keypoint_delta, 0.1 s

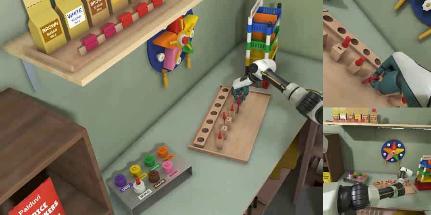R 260 1153 1375, -3 100 1, -95 -3 30, 0, tips 15 35 125, 16 56 126, 6 43 74, -10 40 66, -21 39 60. Base. Camera 1250, -7 65 76, 99 10 0

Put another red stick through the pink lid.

R500500500504500499496500502t501507497i501492496m500500498r500501498l500501498 B500500500
